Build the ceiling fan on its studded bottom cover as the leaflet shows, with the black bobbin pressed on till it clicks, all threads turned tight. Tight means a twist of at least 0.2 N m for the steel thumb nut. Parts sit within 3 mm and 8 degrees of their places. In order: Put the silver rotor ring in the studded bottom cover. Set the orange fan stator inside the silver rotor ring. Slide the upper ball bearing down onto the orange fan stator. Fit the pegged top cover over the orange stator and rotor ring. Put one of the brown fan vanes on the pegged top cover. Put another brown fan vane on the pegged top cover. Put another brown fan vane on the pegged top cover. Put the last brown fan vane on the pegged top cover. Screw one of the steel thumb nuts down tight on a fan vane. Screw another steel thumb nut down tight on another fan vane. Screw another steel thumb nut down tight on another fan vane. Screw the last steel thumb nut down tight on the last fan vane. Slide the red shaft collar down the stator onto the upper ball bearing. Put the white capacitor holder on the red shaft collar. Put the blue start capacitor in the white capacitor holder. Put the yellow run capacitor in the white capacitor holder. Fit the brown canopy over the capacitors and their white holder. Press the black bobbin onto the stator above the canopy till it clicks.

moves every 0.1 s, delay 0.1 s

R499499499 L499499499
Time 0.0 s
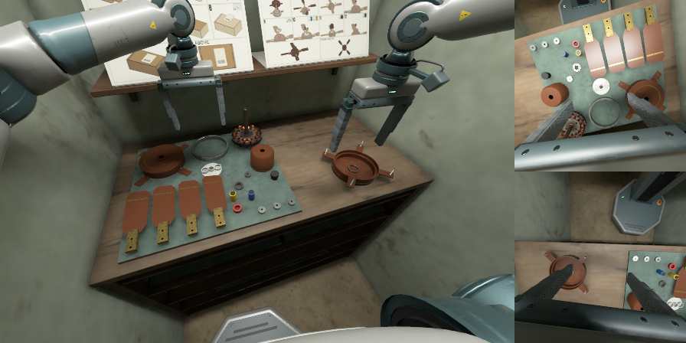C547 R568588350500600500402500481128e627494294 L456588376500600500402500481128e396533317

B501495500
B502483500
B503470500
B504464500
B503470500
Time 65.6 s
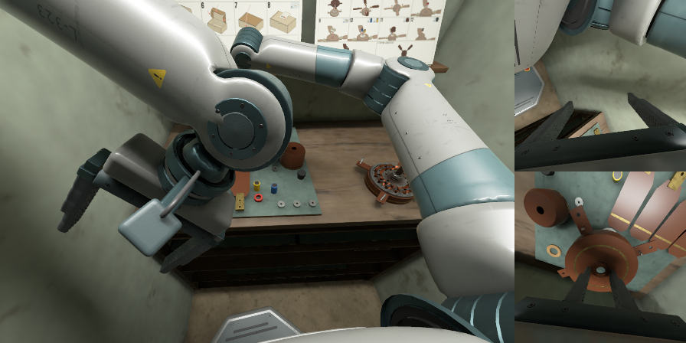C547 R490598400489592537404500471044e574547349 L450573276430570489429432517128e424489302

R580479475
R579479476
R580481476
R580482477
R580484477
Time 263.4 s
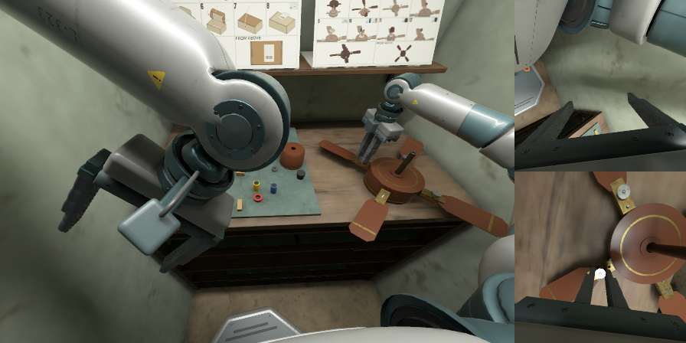C547 R601629381499600500514500401026e642569306 L450573276430570489429432517128e423489303

hold
hold
R500494498
R500483498
R493469497500499500500
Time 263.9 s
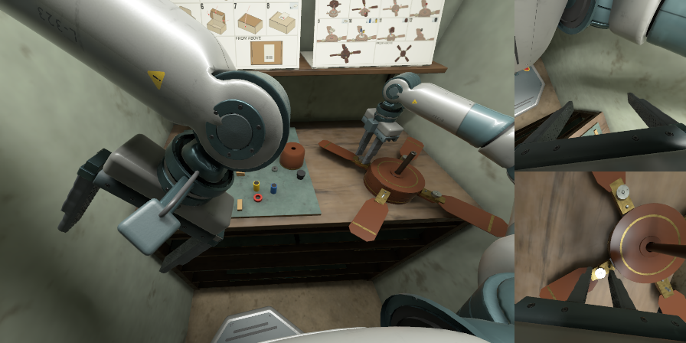C547 R601628381500600500513500401038e642569307 L450573276430570489429432517128e423489303

R482455494500496500500
R468454491500486500500
R459462488500472500500
R454474488500460500500e485493519
R452484488500453500500e483496520
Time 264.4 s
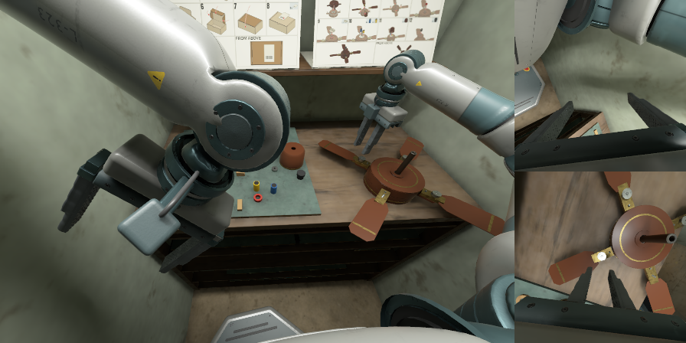C547 R592613379500600500530500405038e640565310 L450573276430570489429432517128e423489303

R452489488500451500500e482496521
R451492489499450500500e480498522
R450494490500449500500e480491522
R449494490500449500500
R449496491500449500500
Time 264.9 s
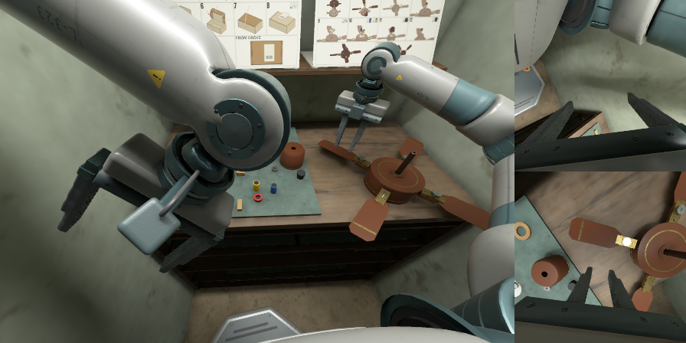C547 R573609375500600500583500444038e634563318 L450573276430570489429432517128e423489303

R450497491500450500500
R450498493499450500500e473490524
R450499494500450500500e471488524
R449500495500449500500
R449501496500449501500
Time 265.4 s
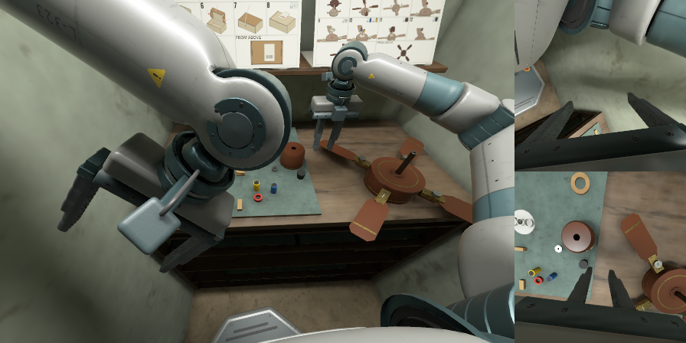C547 R555609373501600500600499503038e624560327 L450573276430570489429432517128e423489303

R449503497500449501500
R450505499500450501500
R451508501500450500500
R452511503500449500500
R454516505500449500500
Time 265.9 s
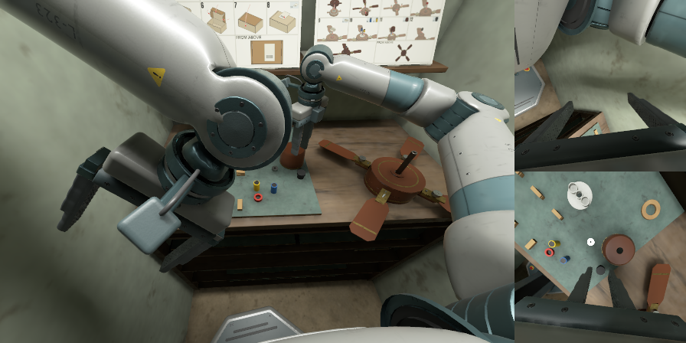C547 R534611372500600500570500571038e610560336 L450573276430570489429432517128e424488303

R457522507501449500500
R463529509501452501500
R471535510501457501500
R480538508500468501500
R488535505500480500500
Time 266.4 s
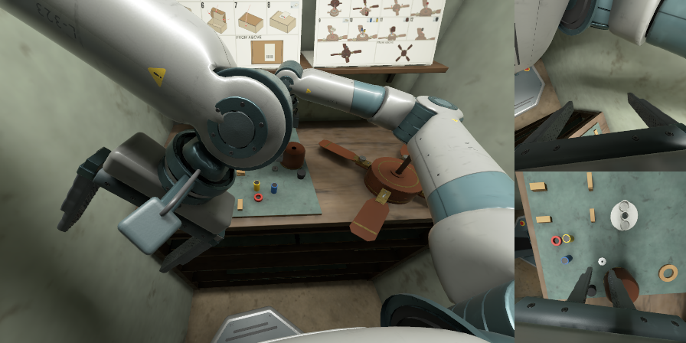C547 R519621376500600500512500599038e597565343 L450573276430570489429432517128e424488302

R494526503
R497515501
hold
hold
hold
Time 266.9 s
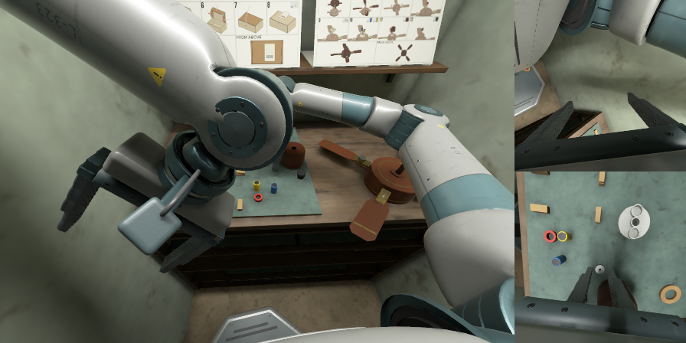C547 R517630377500600500500500600038e594570343 L450573276430570489429432517128e424488302

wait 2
R499508498
R500517498
R500525498
R500524498
R500517499
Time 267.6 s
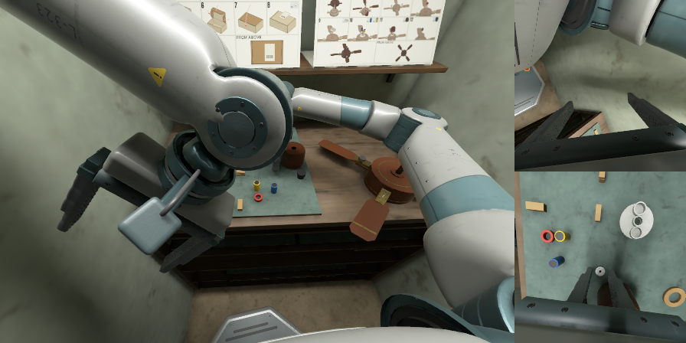C547 R517634377500600500500500600038e595572343 L450573276430570489429432517128e424488303

R499509498
hold
hold
hold
R500499499501500500462
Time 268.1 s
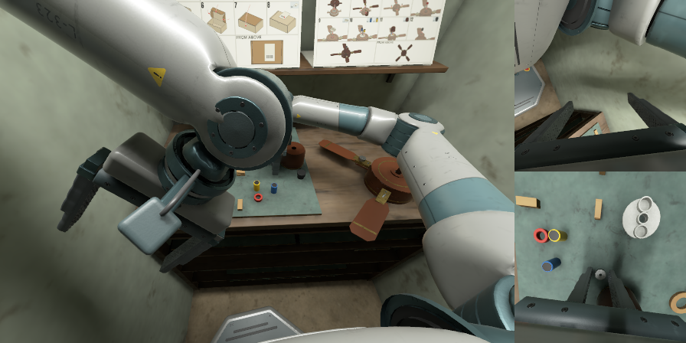C547 R517639377500600500500500600038e595575343 L450573276430570489429432517128e424488303

hold
hold
R499499499500500500500
R499496499
R499492499e499494501
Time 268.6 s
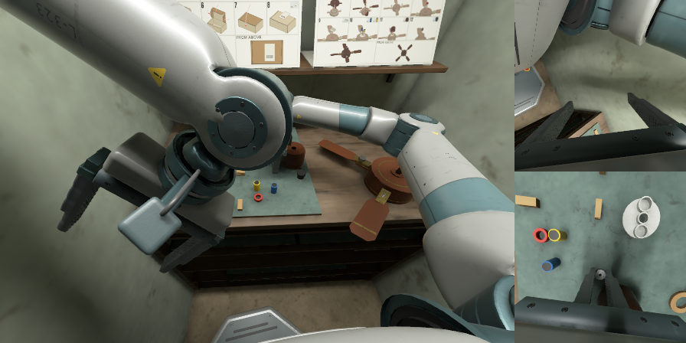C547 R517639377500600501500499600024e595575342 L450573276430570489429432517128e424488303

R499489499
R499488499
R499490499
hold
R499496499
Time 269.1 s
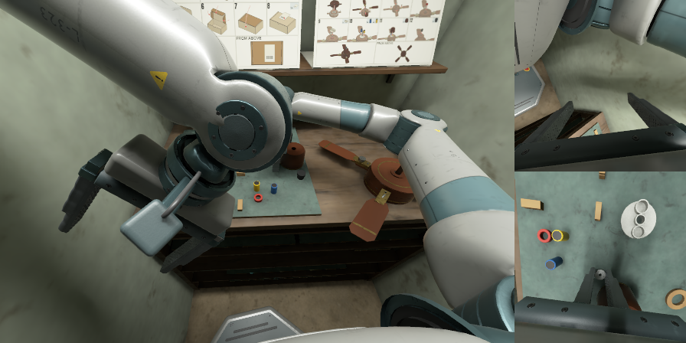C547 R517636377500600501500499600024e595573343 L450573276430570489429432517128e424489303

hold
hold
R501489497
R503479494
R512467485
R522460475500499500500
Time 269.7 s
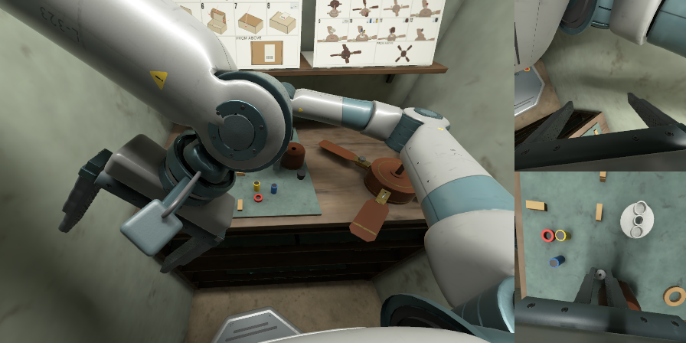C547 R518632377500600501500499600024e595571343 L450573276430570489429432517128e424489303

R538461466500494500500
R551467460499488500500
R561476459499481500500
R567483460499475499500
R571490464499472499500
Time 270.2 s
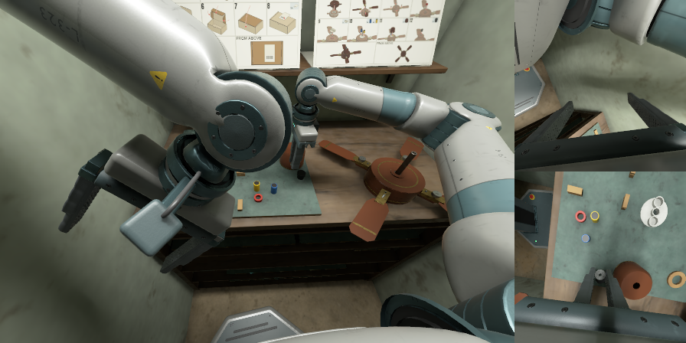C547 R534620364499600501487499599024e611565336 L450573276430570489429432517128e424489303

R573493466499470499500
R575496469499470499500
R576497472499470499500
R576498475499471499500e555491437
R577499477499471499500
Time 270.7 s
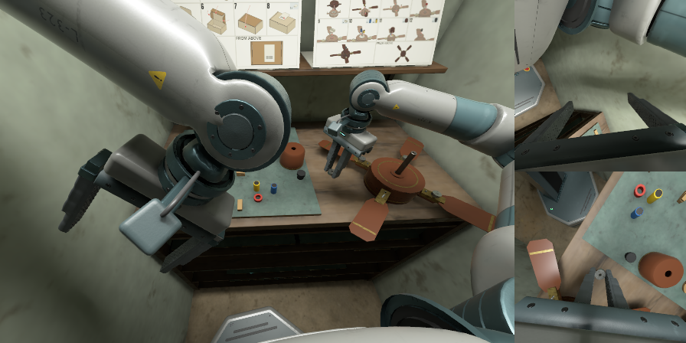C547 R563618352499600501449499586024e636563316 L450573276430570489429432517128e423489303

R577500478499471499500
R576501479500471499500
R572502480500474499500
R565505482500478499500
R548509486500485500500
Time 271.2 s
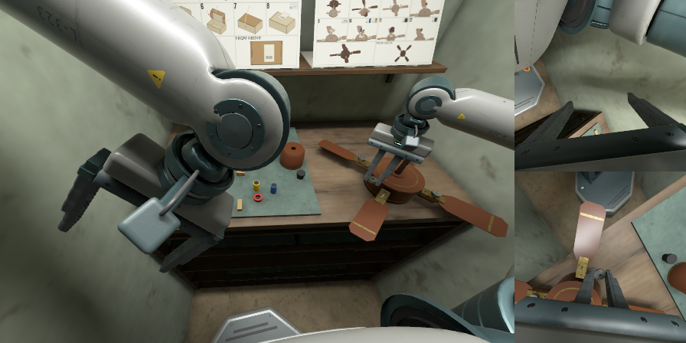C547 R593618344500600500421500561024e654559289 L450573276430570489429432517128e423489303

R531512490
R516510494
hold
hold
hold
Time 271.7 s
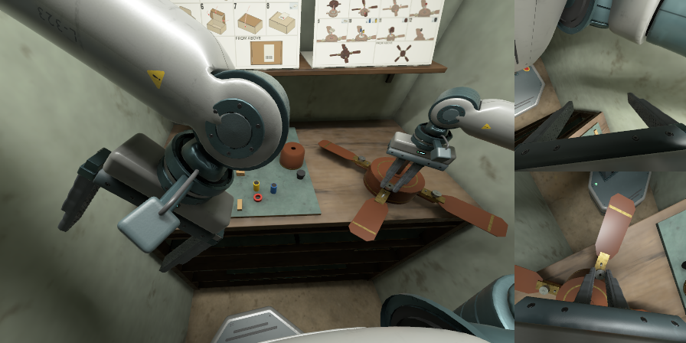C547 R604622341499600500415500553024e659558276 L449573277430570489429432517128e423489303

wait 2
R498500497
R496501496
R495501494
R495501494
R495502494
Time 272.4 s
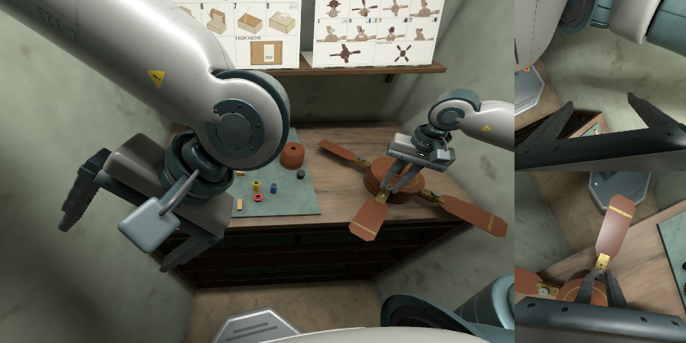C547 R603623340500600500415500553024e659558276 L449573276430570489429432517128e423489303

R496502494
R496503494
R497504495
R497505496
R498506498
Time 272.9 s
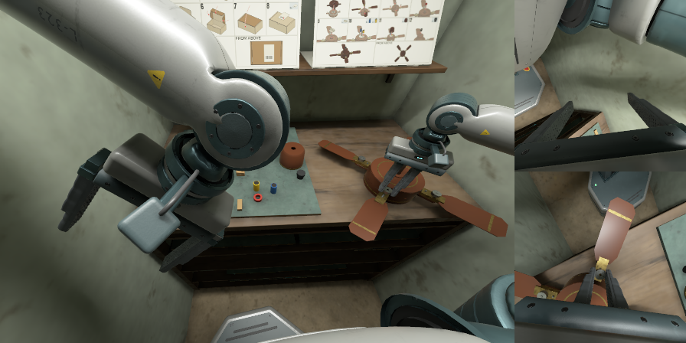C547 R602624338500600500415500553024e659558275 L449573276430570489429432517128e423489303

R499506498
R499506499
R499506498
R499506499
R499506499
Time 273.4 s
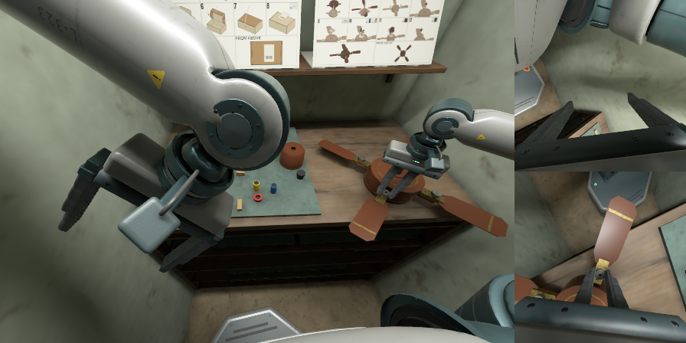C547 R601627338499600500415500553024e659558275 L449573276430570489429432517128e423489303

R499505499
hold
R499499499
hold
hold
hold
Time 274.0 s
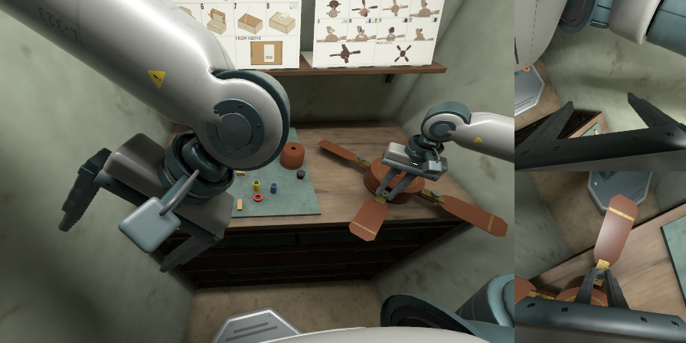C547 R601628338500600500415500553024e659558275 L450573277430570489429432517128e423489303

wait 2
R499499499500522500500
R499499499500544499500
R499499499500562499500
R499499499500569499500
R499499498500571500500
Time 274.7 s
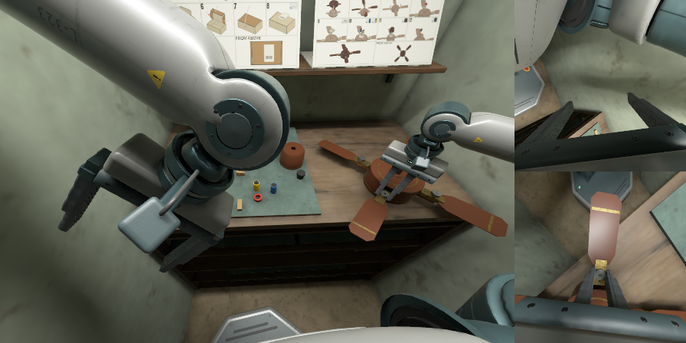C547 R601628338500600500438500579024e659559275 L449573277430570489429432517128e423489303

R499499498500572500500
R500499498500572500500
R500499498500572500500
R499499498500572500500
R499499498500572500500
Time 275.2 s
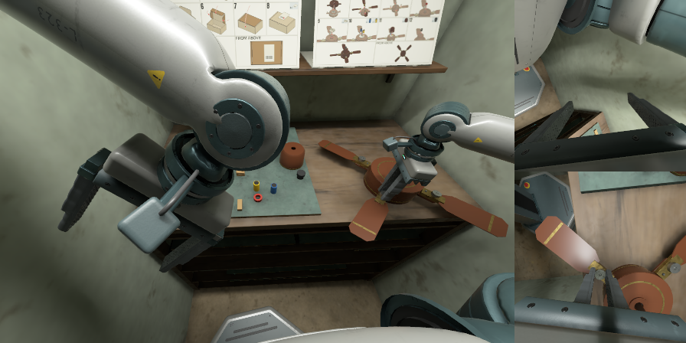C547 R601628338500600500530500595024e659559275 L449573276430570489429432517128e423489303

R499499498500572500500
R499499497500572500500
R499499497500572500500
R499499497500572500500
R499499497500572500500
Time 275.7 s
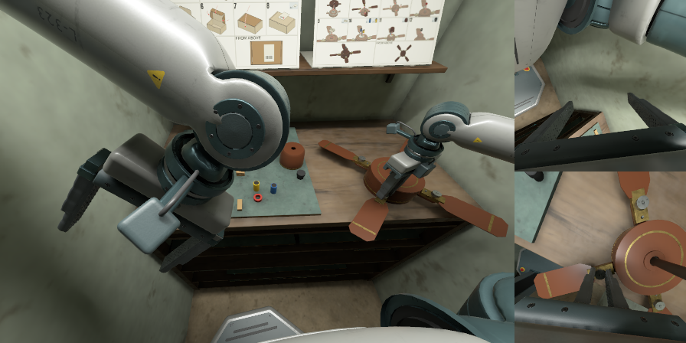C547 R601628338500600500596500529024e659559275 L449573276430570489429432517128e423489303

R499499497500572500500
R499499497499572500500
R498499497499572501500
R498499497500573501500
R498499497500573500500
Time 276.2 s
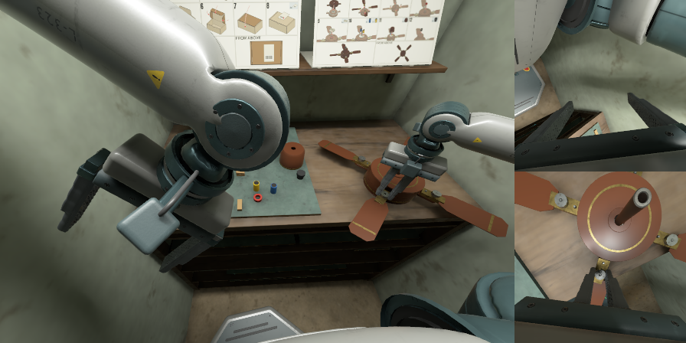C547 R602628338500600500577500436024e659559275 L449573276430570489429432517128e423489303

R498499497500572500500
R498499497500571500500
R498499498500564501500
R498499498500555500514
R498499498500537500500
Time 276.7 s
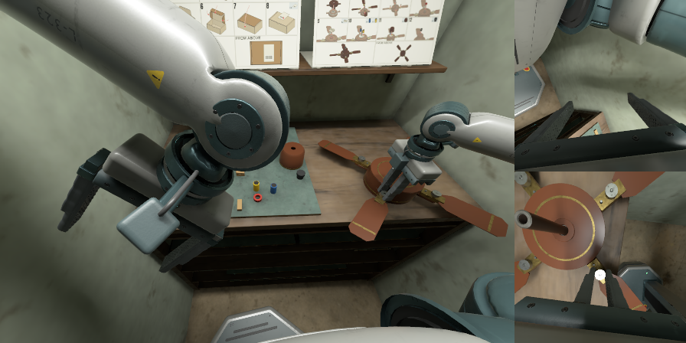C547 R602629338500600500500500400024e659559275 L449573276430570489429432517128e423489303

R498499498500521500500
R499499499
R500499499500499500500
R500499499500477500500
R499498499500454500500
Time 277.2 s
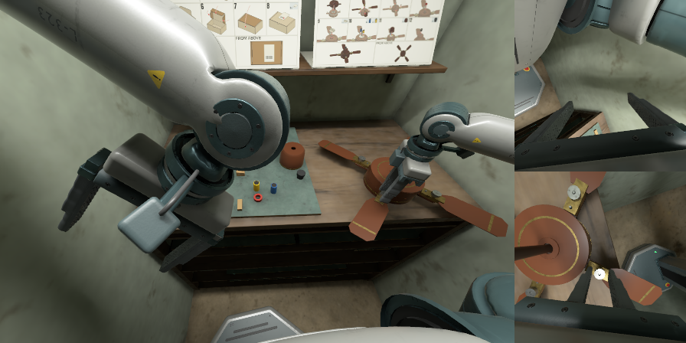C547 R601629338500600500460500408038e659559275 L449573276430570489429432517128e423489303

R499498499500436500500
R499498499500428500500
R499499499500425500500
R500499499500424500500
R499499499500424500500
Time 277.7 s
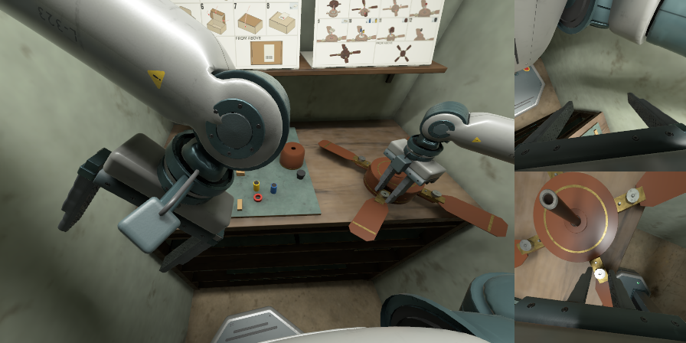C547 R601628338500600500535499406038e659559276 L449573276430570489429432517128e423489303

R499499499500424501500
R499499499500424501500
R499499498500424500500
R500498498501424500500e501497499
R500498499501424500500
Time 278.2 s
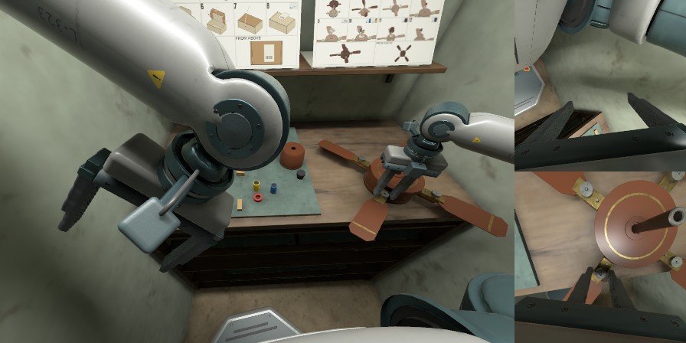C547 R601629338500600499598500482038e659560275 L449573276430570489429432517128e423489303

R500498499500424500500
R499499499500424500500
R499499499500423500500
R499499499500423500500
R499498499500423500500
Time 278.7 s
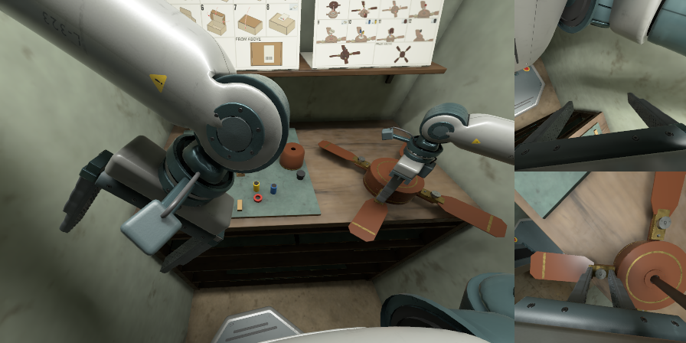C547 R601629338500600500566500575038e659560275 L449574276430570489429432517128e423489304

R499499499500424500500
R499498499500424500500
R499499499500424500500
R499498499500424500500
R499499499500424500500
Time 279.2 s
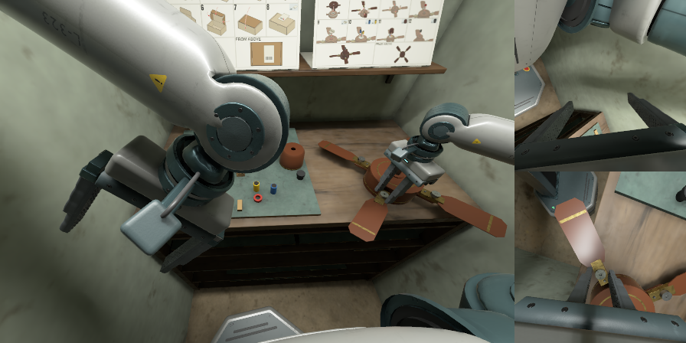C547 R601629338500600500479500598038e659560275 L449574276430570489429432517128e423489304

R499499499500424500500
R499499499500424500500
R499498499500424500500
R499498499500425500500
R499498498500431500500
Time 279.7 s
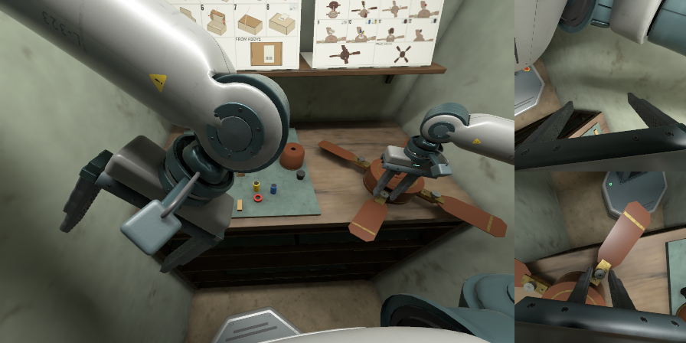C547 R601629338500600500402500522038e659560275 L449574276430570489429432517128e423489304

R500499498500441500500
R500499498500460500500
hold
hold
hold
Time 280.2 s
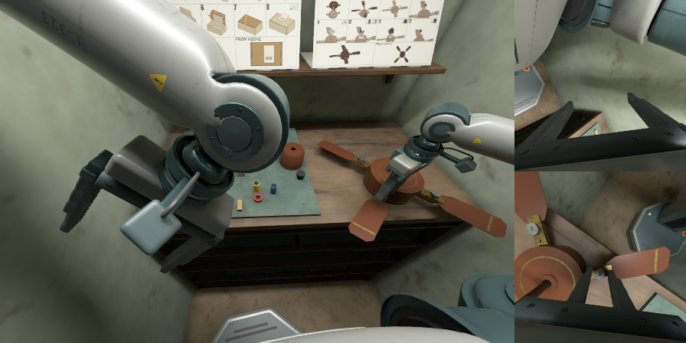C547 R601629338499600500413499451038e659560275 L449574276430570489429432517128e423489304

hold
hold
R499499499500500500462
hold
hold
hold
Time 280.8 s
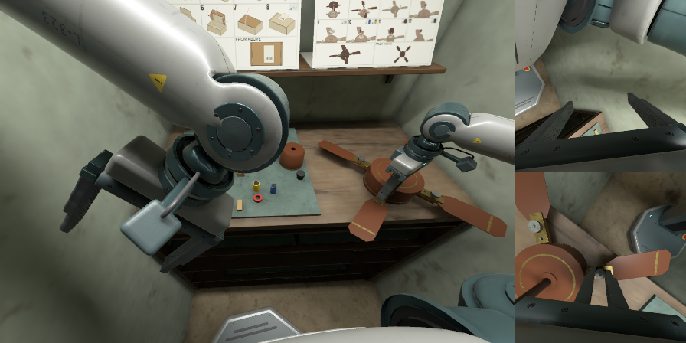C547 R602629338500600500414499449023e659560275 L449574276430570489429432517128e423489303

R498499499500512500500
R498499499500534500500
R498499499500556500500
R498499499500569500500
R499499499500575499500
R499499499500576499500
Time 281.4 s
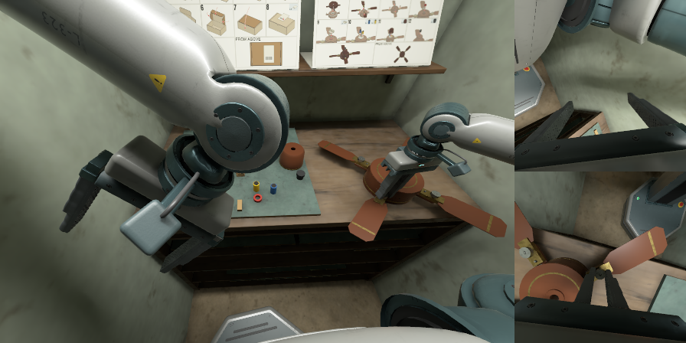C547 R601629338499600500400499493023e659560275 L449574276430570489429432517128e423489304

R499499499500576499500
R499499499500576499500
R499499499500576500500
R499499499500577500500
R500499498500577500500
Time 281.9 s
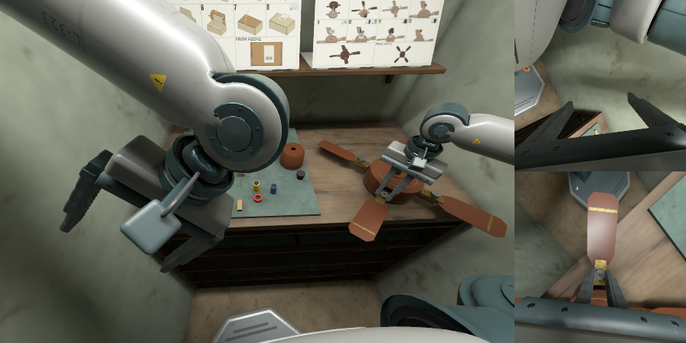C547 R601629338500600500443500582023e659560275 L449574277430570489429432517128e423489304

R500499498500577500500
R500499498500576500500
R500499498500576500500
R500499498499576500500
R499499498499576500500
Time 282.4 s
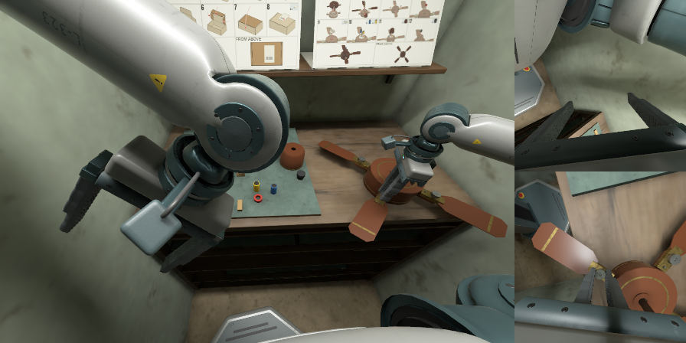C547 R601629338500600501542500591023e659560275 L450574276430570489429432517128e423489303

R499499497499576500500
R499499497500576500500
R499499497500576500500
R499499497500577500500
R499499497500577500500
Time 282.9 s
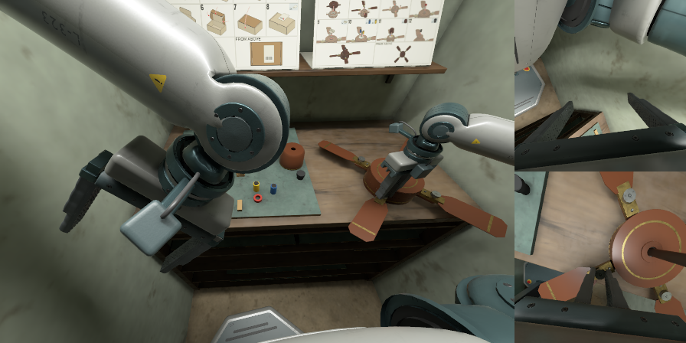C547 R601629338500600500599500511023e659560275 L449574276430570489429432517128e423489303

R499499497500577500500
R498499497500576501500
R498499497500576501500
R498499497500576501500
R498499497500576501500
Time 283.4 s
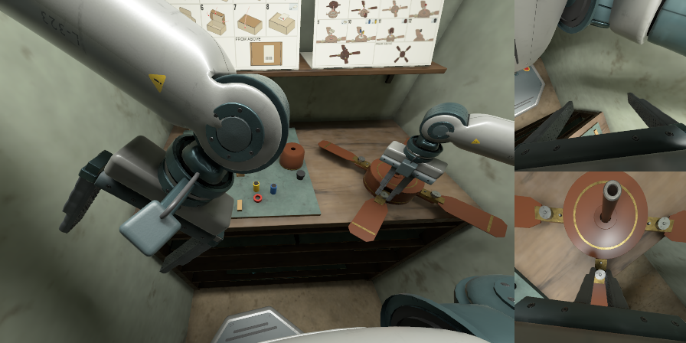C547 R602629338500600500560500420023e659560275 L449574276430570489429432517128e423489303

R498499497500572501500
R498499498500565500500
R498499498500549500515
R498499498500530500500
hold
